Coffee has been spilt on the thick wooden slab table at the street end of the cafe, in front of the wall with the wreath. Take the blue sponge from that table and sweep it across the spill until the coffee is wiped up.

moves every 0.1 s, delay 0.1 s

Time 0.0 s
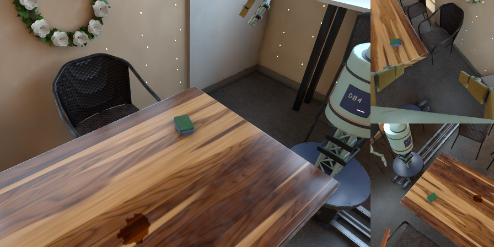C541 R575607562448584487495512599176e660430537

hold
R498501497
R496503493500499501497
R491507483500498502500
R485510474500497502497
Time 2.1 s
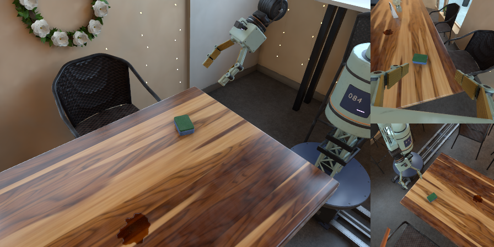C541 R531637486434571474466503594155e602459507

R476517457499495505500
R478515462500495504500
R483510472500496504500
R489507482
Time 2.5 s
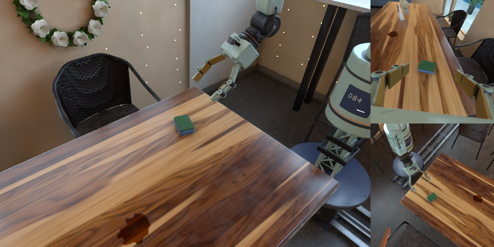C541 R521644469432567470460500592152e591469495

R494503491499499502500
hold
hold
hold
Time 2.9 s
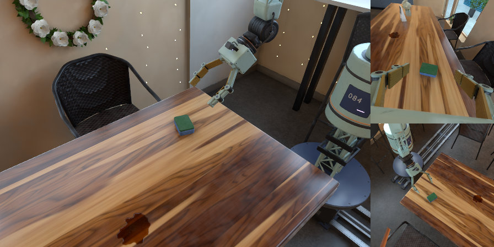C541 R518645465431566469459500591152e588472491

R500501499
R498504498
R495508496500500500494
R490515493500499500500
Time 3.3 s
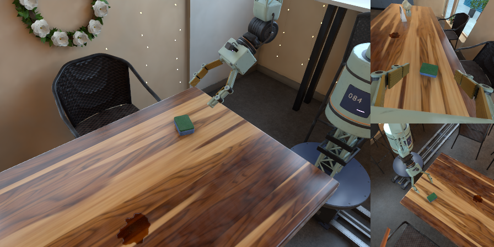C541 R518647465431566469459500591152e587473491

R486521490500499500487
R482529487
R480533484500499500494
R480533485
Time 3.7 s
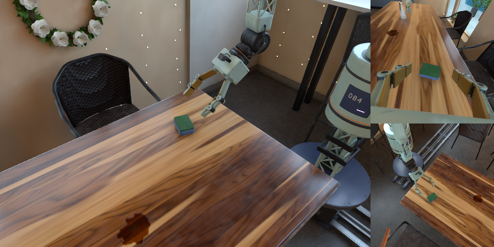C541 R511657460432566468457500590136e580482488

R481530488500500501496
R484526490500500501500
R487522493
R491515496
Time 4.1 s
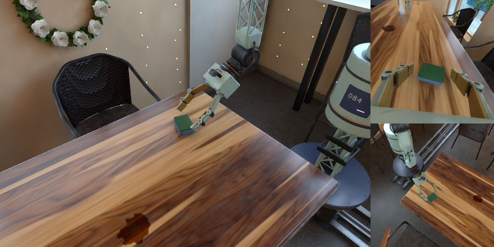C541 R504670454432566467456500590128e572495483

R494509497
R497504499
R499501500500500500497
hold
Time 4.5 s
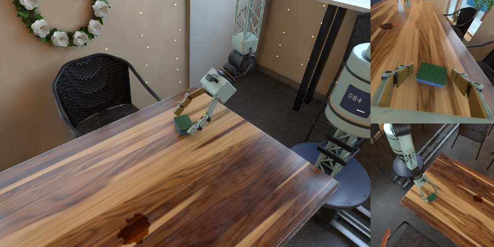C541 R501673453432565467457500590128e569500482

R500500500
hold
hold
R500500500500500500460
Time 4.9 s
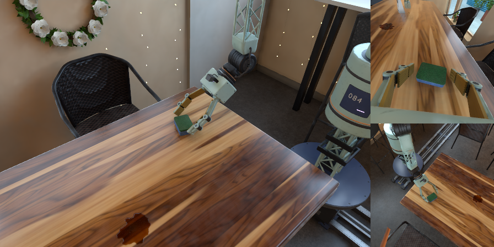C541 R501673454432565467457500590125e569500482

R500500500500500500460
R500500500500500500460
hold
hold
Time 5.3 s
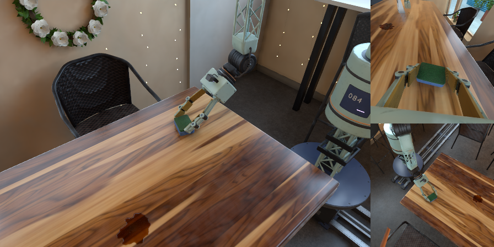C541 R501673454432565467457500590086e569500482

hold
R500501499500500500497
hold
R500500499
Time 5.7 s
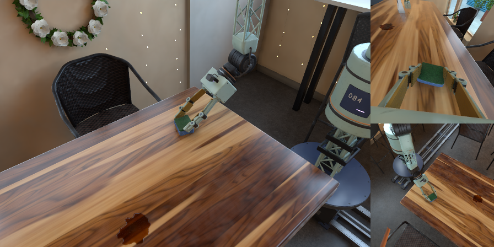C541 R501673453432565467457500590076e569500482

R499496497
R498491493
R497483484500498500500
R495477475500497500500
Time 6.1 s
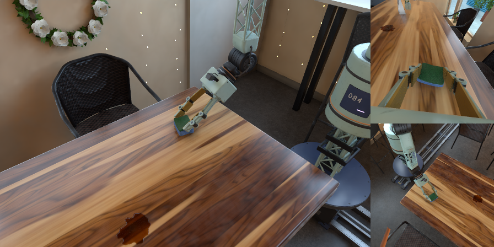C541 R501670451432565467456500590076e570498481

R493479464501495499500
R491486454500493499500
R489493448500492500500
R489497447500491500500
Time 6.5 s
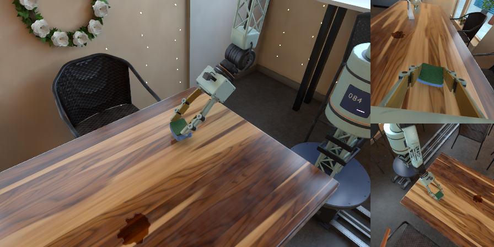C541 R498663434435566462449500586076e575491472

R490499446500490500500
R490500447499490501500
R490500447499491501500
R489500447499491500500
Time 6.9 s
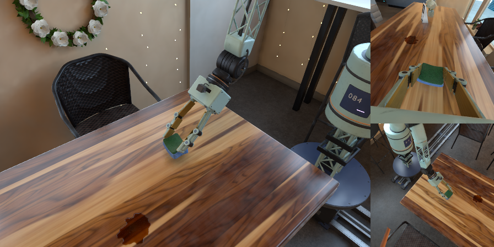C541 R493662411441566454438500578076e576493460

R489500447499490500500
R489500448499490501500
R490500448499491501500
R490500447499491500500
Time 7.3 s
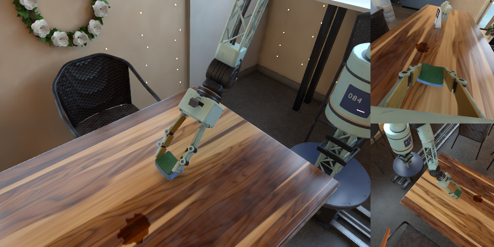C541 R488662388448566446428500569076e577497449

R490502448499491500500
R490503450499491501500
R492510456499493501500
R493517464499495501500
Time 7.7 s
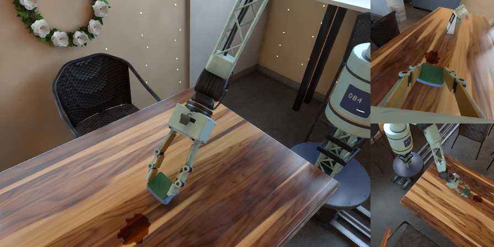C541 R484663366456567440419500559076e576503439

R495521475
R496523482
R497520489
R498514494499500500500
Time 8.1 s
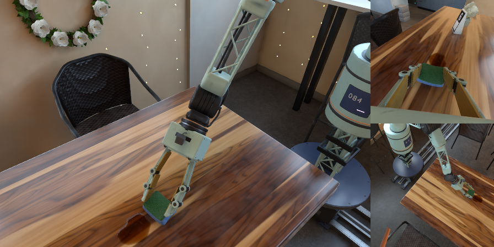C541 R482672355458566438418500557076e574514432

R500508497
hold
hold
hold
